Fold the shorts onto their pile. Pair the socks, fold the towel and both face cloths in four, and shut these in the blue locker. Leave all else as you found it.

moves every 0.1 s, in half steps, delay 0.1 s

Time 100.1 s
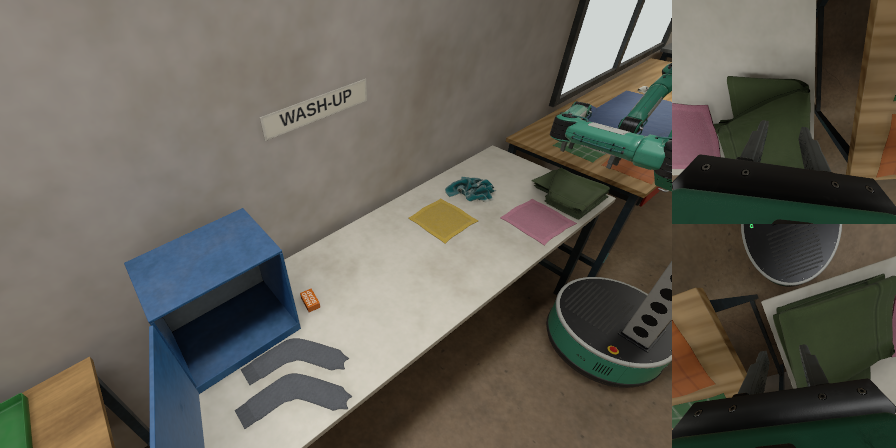C541 R818786667500600500411499454042e887697718 L774779699500600500594500535042e720706626

R492444512500516500500e509464494 L438440436500532498500
R491446514500516498500 L437448430498532498500
R489446517500516500500 L435452429498532500500
R490448519502516500500 L435456429500532500500
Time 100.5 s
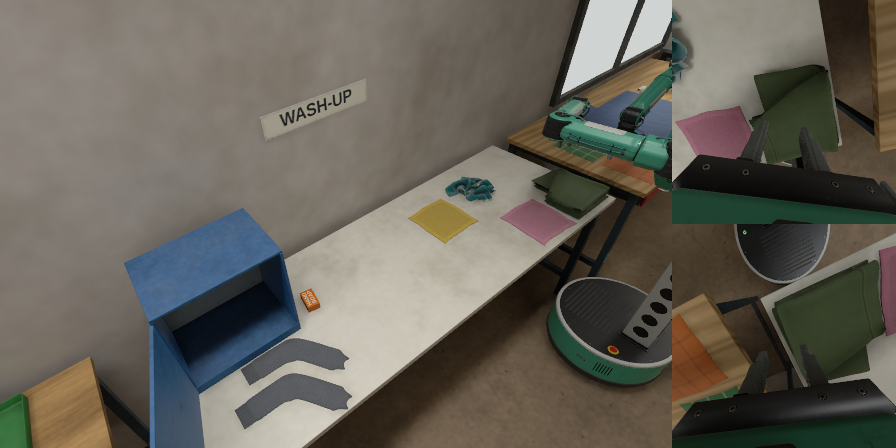C541 R816775670500600499407499464042e890689717 L762767687500600500599500512042e706698614

R492448520502516500500 L435460429500532500500
R488450521500516500500 L434466427498532500500
R489452523500516500500 L432468425498532500500
R488452527500516500500 L431472423498532498500
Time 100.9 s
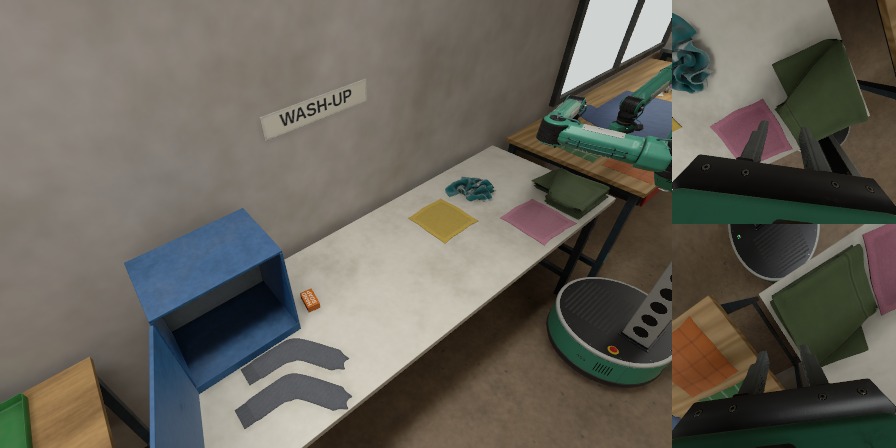C541 R814764674499600500403499475042e893684716 L748758672500600500599500489042e694694598

R486454530500516498500 L431472423500532498500
R484456530500516500500e501476496 L431474423500532500500e463488408
R486460530500514500500 L437478428500530500500e468486413
R492474520502510500500 L461488453498518500500e482494447
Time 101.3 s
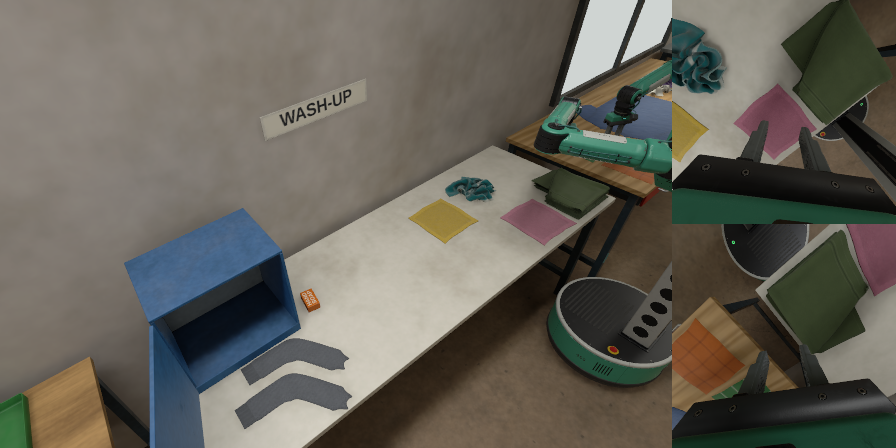C541 R811755681500600499401500487042e895680715 L734753657500600500594500466042e684691579

R499490506 L486494483498508500500
R502498500500500500500 L500498500
hold
hold
